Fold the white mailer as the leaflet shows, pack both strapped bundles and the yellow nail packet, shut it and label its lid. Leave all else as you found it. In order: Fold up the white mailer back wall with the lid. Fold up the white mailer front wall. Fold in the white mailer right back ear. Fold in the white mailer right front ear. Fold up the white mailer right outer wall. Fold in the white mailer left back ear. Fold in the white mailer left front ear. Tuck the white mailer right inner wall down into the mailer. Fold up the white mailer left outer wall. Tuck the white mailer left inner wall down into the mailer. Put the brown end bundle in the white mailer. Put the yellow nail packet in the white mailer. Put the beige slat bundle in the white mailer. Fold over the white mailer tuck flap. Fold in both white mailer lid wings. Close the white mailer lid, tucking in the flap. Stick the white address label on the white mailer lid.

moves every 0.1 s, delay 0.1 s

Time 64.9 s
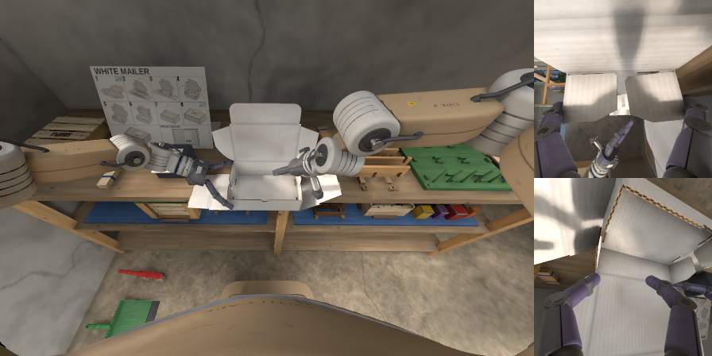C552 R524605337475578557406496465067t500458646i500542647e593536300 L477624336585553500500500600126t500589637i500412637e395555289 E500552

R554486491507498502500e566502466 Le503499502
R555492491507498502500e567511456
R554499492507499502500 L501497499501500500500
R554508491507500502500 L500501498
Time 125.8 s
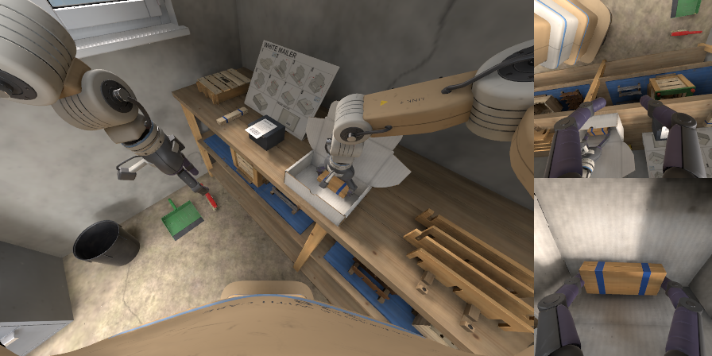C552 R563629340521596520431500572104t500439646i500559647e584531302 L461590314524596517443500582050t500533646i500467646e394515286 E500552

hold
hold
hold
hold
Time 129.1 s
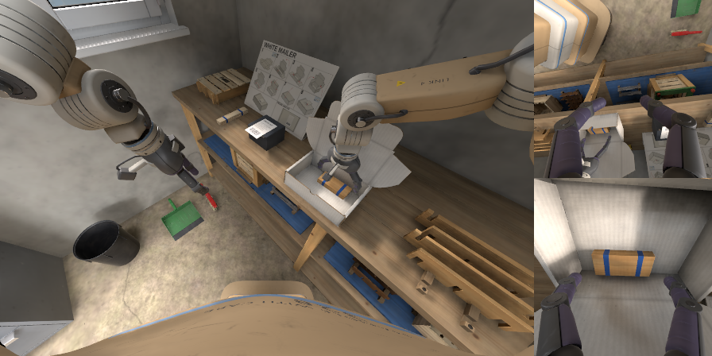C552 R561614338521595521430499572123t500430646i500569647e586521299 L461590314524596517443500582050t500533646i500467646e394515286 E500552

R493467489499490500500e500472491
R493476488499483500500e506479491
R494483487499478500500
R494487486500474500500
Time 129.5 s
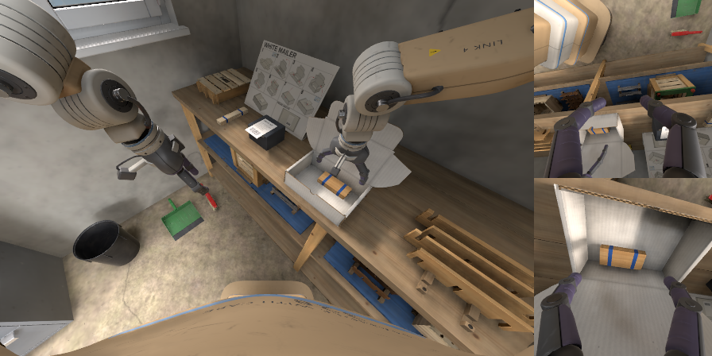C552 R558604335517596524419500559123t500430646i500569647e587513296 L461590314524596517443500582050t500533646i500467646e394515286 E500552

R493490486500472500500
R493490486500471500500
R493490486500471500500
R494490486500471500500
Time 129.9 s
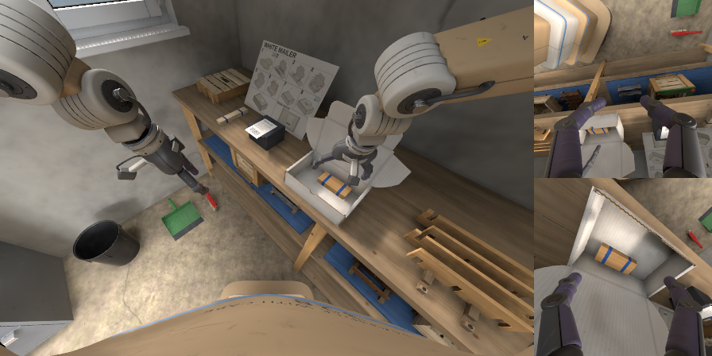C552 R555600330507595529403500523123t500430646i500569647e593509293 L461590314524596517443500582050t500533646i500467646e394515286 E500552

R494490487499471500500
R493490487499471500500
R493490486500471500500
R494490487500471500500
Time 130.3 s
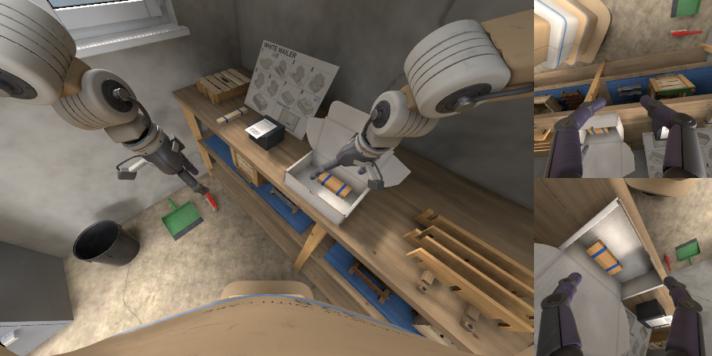C552 R552597325495596529402500482123t500430646i500569647e601507289 L461590314524596517443500582050t500533646i500467646e394515286 E500552

R493490487500471500500
R493490487499471500500
R493490487500471500500
R493490487500472500500
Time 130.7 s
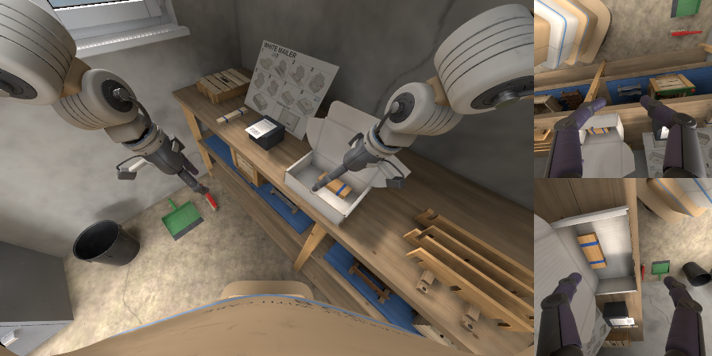C552 R549593319484596524417500444123t500430646i500569647e607506286 L461590314524596517443500582050t500533646i500467646e394515286 E500552

R494491488500475500500
R495493491499481500500
R497495494500486500500
R498497497e500498499
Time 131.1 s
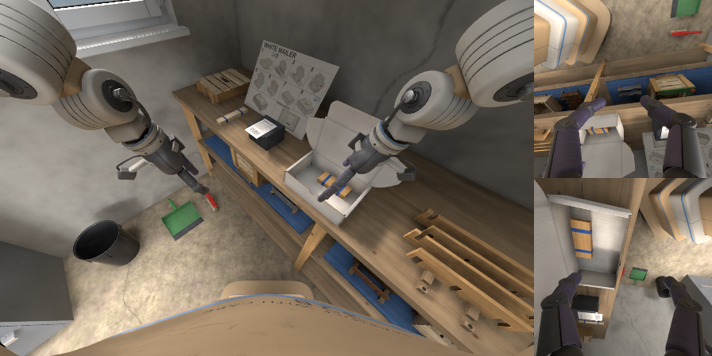C552 R546590315477596518441500419123t500430646i500569647e611506283 L461590314524596517443500582050t500533646i500467646e394515286 E500552

R499498498500498500500e498498500
R500499498e499499500
hold
hold
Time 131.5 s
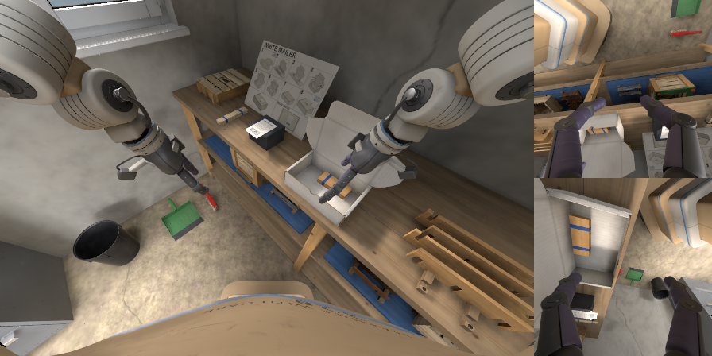C552 R546590315476596517443500418123t500430646i500569647e611505283 L461590314524596517443500582050t500533646i500467646e394515286 E500552

B501501501
B506505504
B515513510
R498499501 B525522516
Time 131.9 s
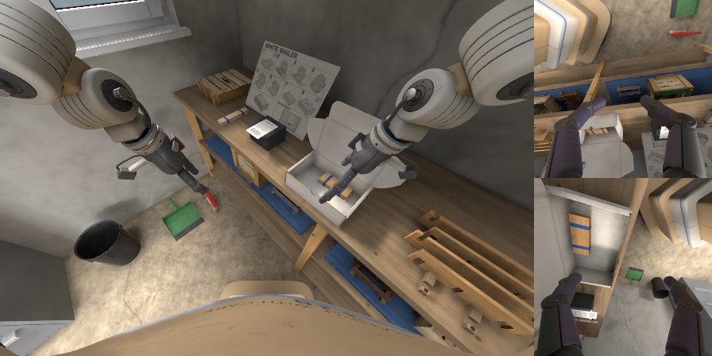C552 R546590315476596517442500418123t500430646i500569647e611506283 L461590315524596517443500582050t500533646i500467646e394515286 E500552

B531528520
B533530521
B528526518
B521518513
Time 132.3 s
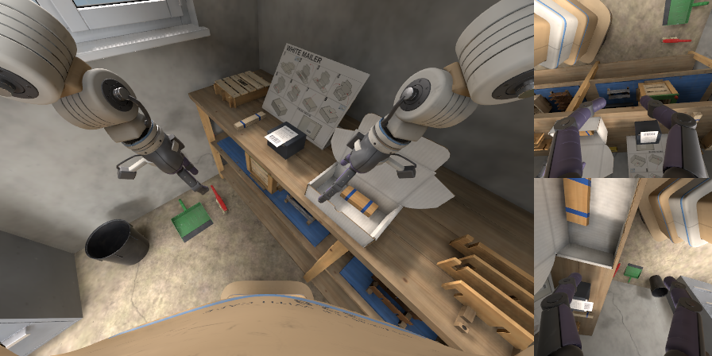C552 R546590315477596517442500418123t500430646i500569647e611505282 L462590314524596517443500582050t500533646i500467646e395514285 E500552

B510509506
B507505505
B512507509
B521513515
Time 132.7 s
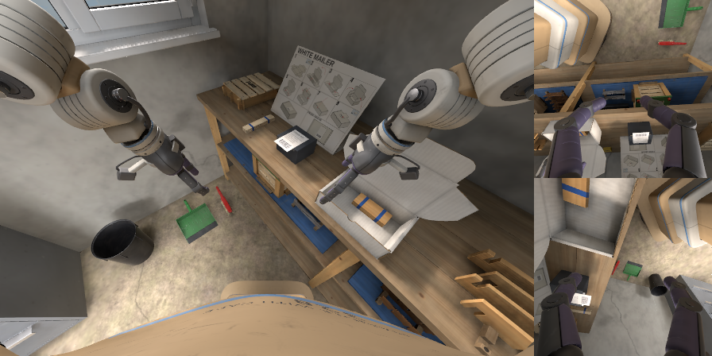C552 R546590315476595518442501418123t500430646i500569647e610505284 L461589314524595518443499582050t500533646i500467646e393514287 E500552

B529519520
B536523525
B539525528
B540526529
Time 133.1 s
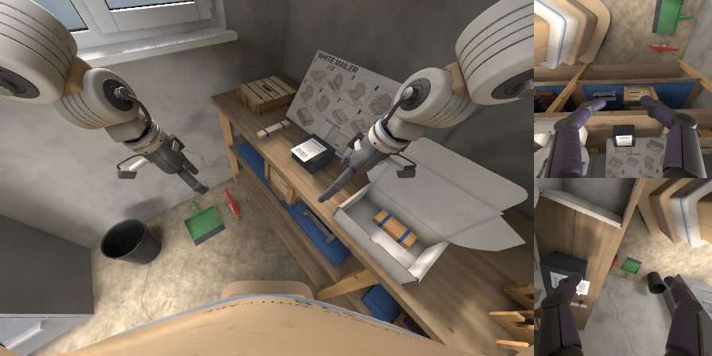C552 R546590315476596517442500418123t500430646i500569647e612506280 L461590315524596517442500582050t500533646i500467646e396515285 E500552

B539526529
B536523526
B531519522
B524515517
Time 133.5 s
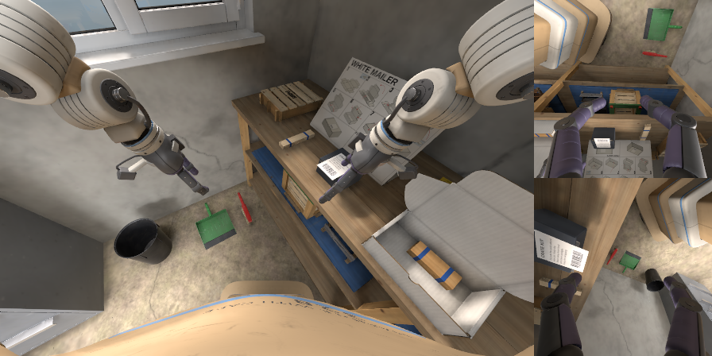C552 R546590315476596517442500418123t500430646i500569647e612505280 L461590314524595517443500582050t500533646i500467646e396514285 E500552

B515510511
hold
hold
hold
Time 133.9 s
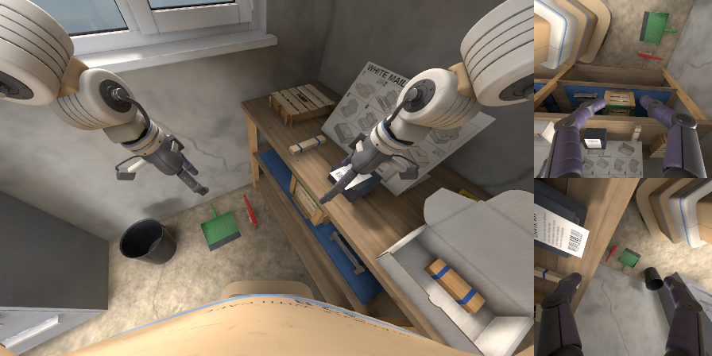C552 R546590314477596517442500418123t500430646i500569647e611505282 L462590314524595517443500582050t500533646i500467646e395514285 E500552

hold
hold
hold
hold
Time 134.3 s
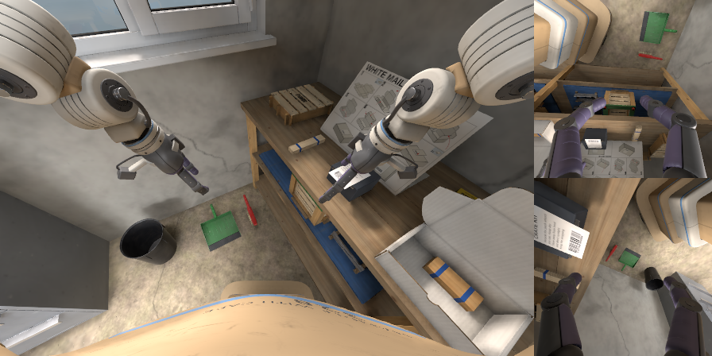C552 R546590315476596517442500418123t500430646i500569647e610505283 L461590314524596517443500582050t500533646i500467646e394515286 E500552

hold
R507497501500501500500t500508500i500492500
R515495504500502500500t500512500i500489500
R528491509500505500500i500489499
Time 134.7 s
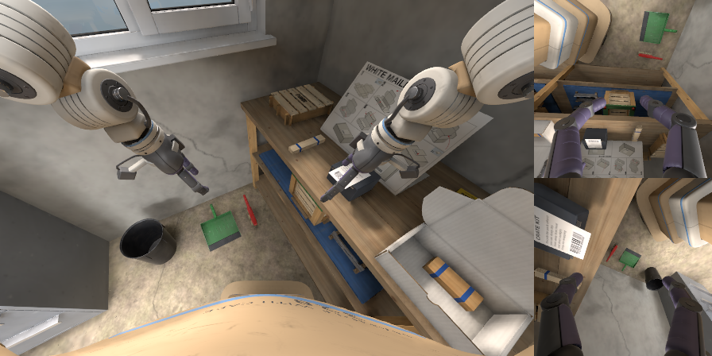C552 R548590316477596517442500419114t500435647i500565647e611506283 L461590314524596517443500582050t500533646i500467646e394515286 E500552

R539488513500507500500t500507499i500491499
R548487516500508500500t500505500i500496500
R551487516500509500500t500495500i500496500
R552488514500510500500t500502501i500487501e520504480
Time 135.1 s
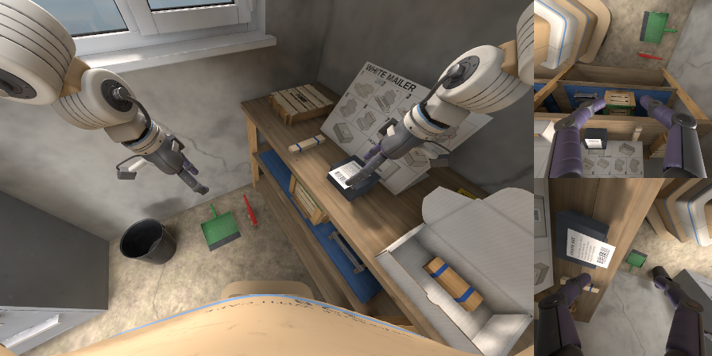C552 R564585322478596519434500425094t500445646i500555647e620507276 L461590314524596517443500582050t500533646i500467646e394515286 E500552

R551490512500512499500t500502500i500499500e516501481
R553491510500514499500t500507500i500493500
R553493508500515499500t500501499i500506499
R554496506501517499500
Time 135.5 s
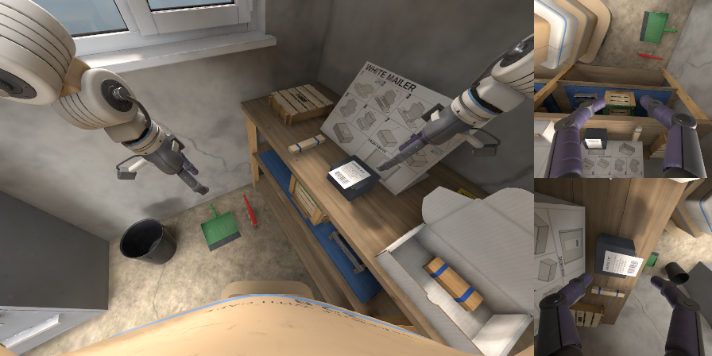C552 R586582327481596522422499437085t500447647i500548647e629509267 L461590314524596517443500582050t500533646i500467646e394515286 E500552

R555498504501519499500
R555500502500520499500
R554502501500521499500i500501500
R552505500500522499500e507507491
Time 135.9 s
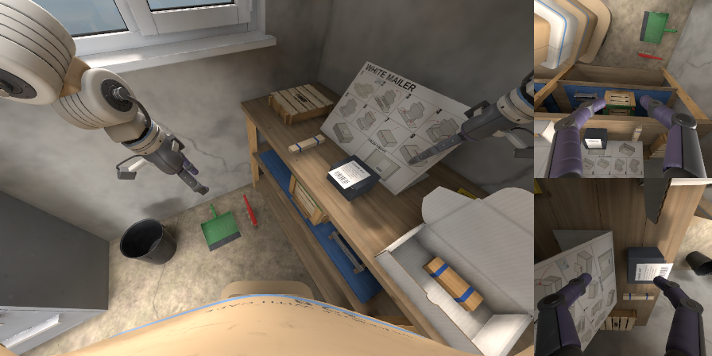C552 R611582329488596527407499463092t500445646i500554646e636515259 L461590314524596517443500582050t500533646i500467646e394515286 E500552

R552509499500525499500e506507492
R552512498500527499500e506509494
R551516497500529498500e505511497
R550519496500529498500e504511499
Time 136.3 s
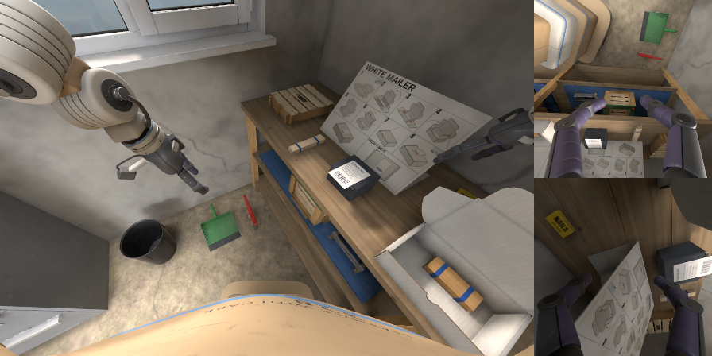C552 R631587329497596529400499494092t500445646i500554646e638518256 L461590314524596517443500582050t500533646i500467646e394515286 E500552

R548521496500530499500e502510502
R546524496501531499500e502513504
R542527496501531499500e501515508
R536530497500530499500e499516511 L499499499
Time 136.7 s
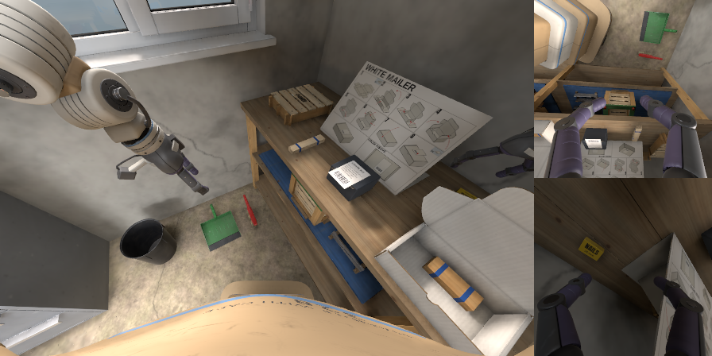C552 R651597327509596527407499536092t500445646i500554646e640523255 L461590314524596517443500582050t500533646i500467646e394515286 E500552

R532533497500530499500e497517515
R528536497500530499500e495519518
R522534497501527499500e494517518
R516528498501521499500e494515516
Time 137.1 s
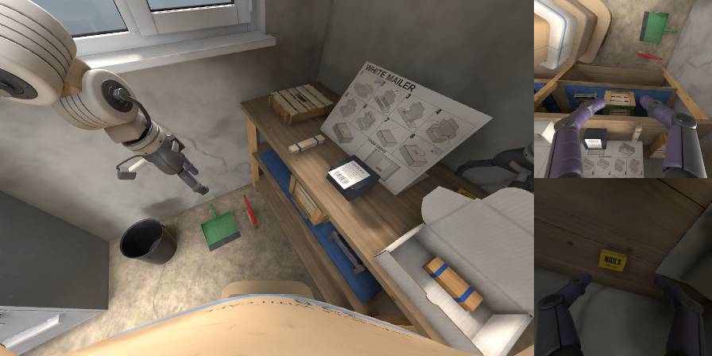C552 R665613326521596519433500574092t500445646i500554646e638531262 L461590314524596517443500582050t500533646i500467646e394515286 E500552

R509518499501514499500
R503507499
R500501499
R499498499500500500500
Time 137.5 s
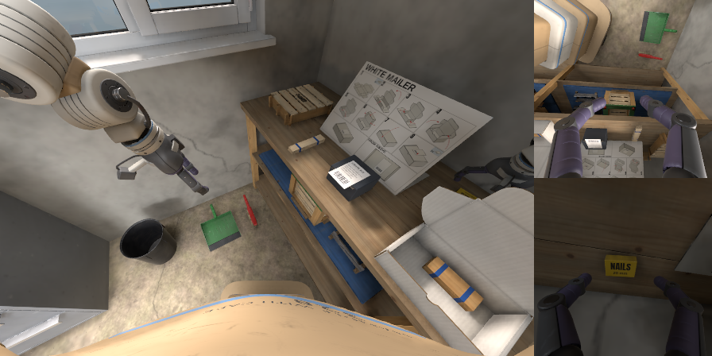C552 R668618326524596517442500582092t500445646i500554646e637534265 L461590314524596517443500582050t500533646i500467646e394515286 E500552

hold
hold
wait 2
R498497498
R497497499
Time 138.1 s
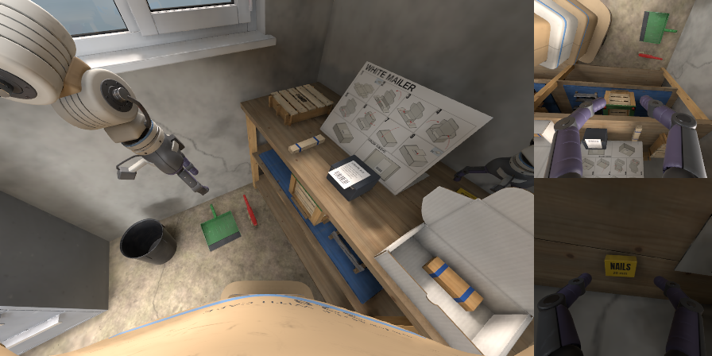C552 R668618326524596517442500582092t500445646i500554646e637534265 L461590314524596517443500582050t500533646i500467646e394515286 E500552

hold
hold
R499498498
hold
R500500498t500506500i500494500
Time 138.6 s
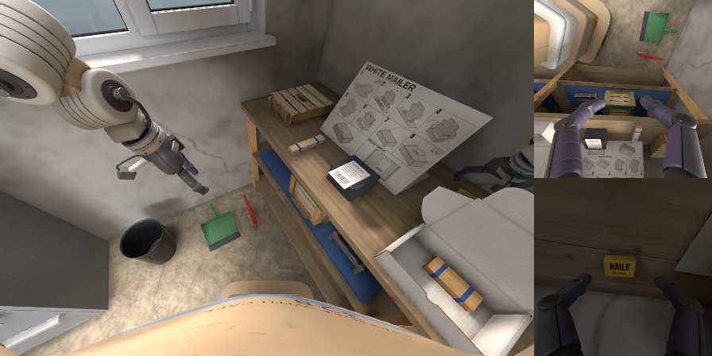C552 R668618326524596517442500582092t500445646i500554646e637534265 L461590314524596517443500582050t500533646i500467646e394515286 E500552

R502505499
R504512500500501500500i500494500
R505519500500502500500i500496500
R506522500
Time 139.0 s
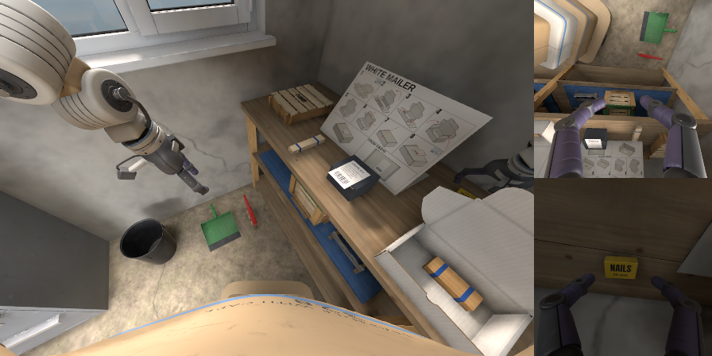C552 R669621326524596516443500582082t500451646i500549646e637535266 L461590314524596517443500582050t500533646i500467646e394515286 E500552

R505520501501501500500t500501500
R504515501t500499500i500497500
R502509500t500506500i500489500
R500504499500500499500t500503500i500495500
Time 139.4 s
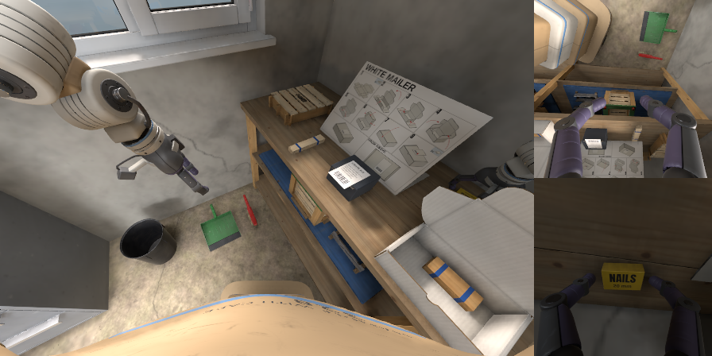C552 R671630327524596516444499583078t500451646i500546646e635540269 L461590314524596517443500582050t500533646i500467646e394515286 E500552

Rt500501500i500502500
R499499499
Rt500499500i500506500
hold
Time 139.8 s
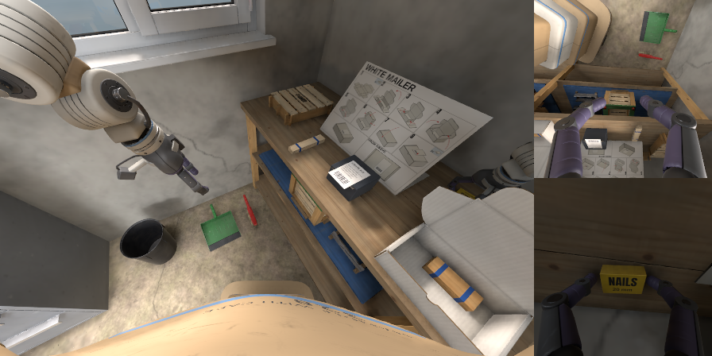C552 R672631327524596516444500583074t500453646i500544646e634541270 L461590314524596517443500582050t500533646i500467646e394515286 E500552

Rt500505500i500495500
hold
Rt500505500
Rt500505500i500495500
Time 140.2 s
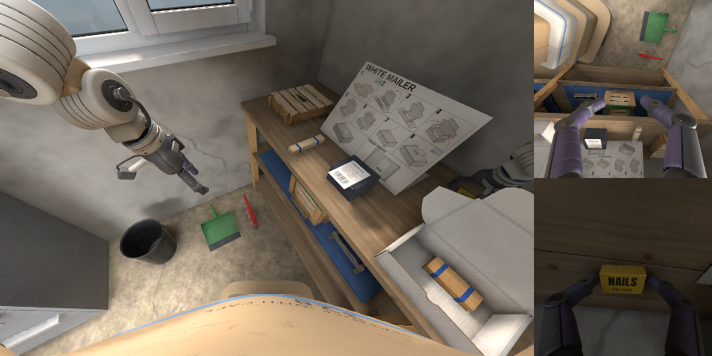C552 R672631327524596517444500583068t500458646i500542646e634541270 L461590314524596517443500582050t500533646i500467646e394515286 E500552

Rt500505500i500495500
Rt500505500i500495500
Rt500505500i500495500
Rt500505500i500495500
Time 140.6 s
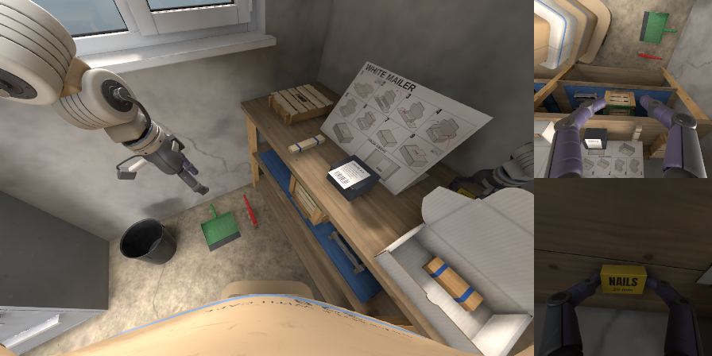C552 R672631327524596516444500583059t500463646i500538646e635541270 L461590314524596517443500582050t500533646i500467646e394515286 E500552

Rt500501500i500498500
Rt500504499i500493499
Rt500505499i500491499
Rt500506499
Ri500491499
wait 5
R499497498
R499496498
R499492499
R498486499
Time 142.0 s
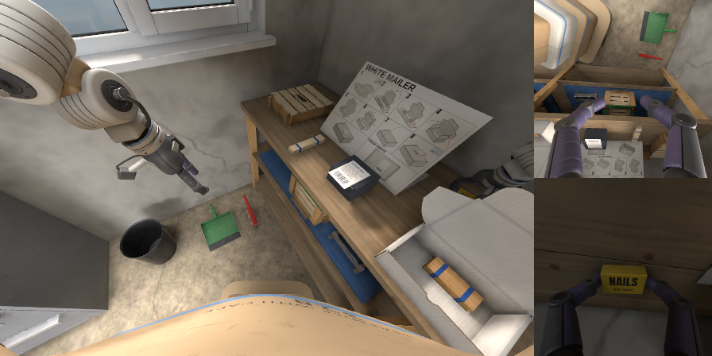C552 R672631327524596516444500583056t500464646i500536646e635541269 L461590314524596517443500582050t500533646i500467646e394515286 E500552

R497480498
R497475498
R497470498
R497465497
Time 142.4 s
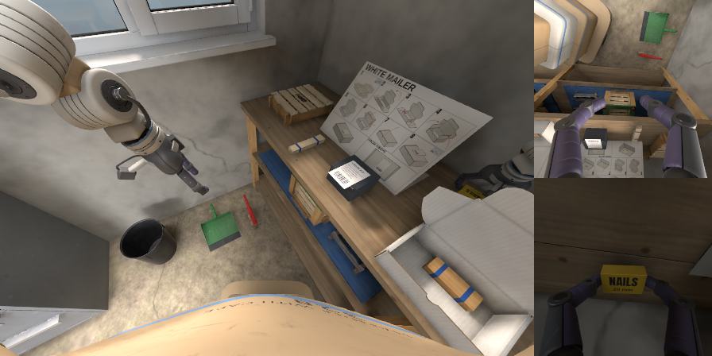C552 R671624327524596517444500583056t500464646i500536646e636538268 L461590314524596517443500582050t500533646i500467646e394515286 E500552

R497461497
R496458497
R496464497
R497474497e497487502
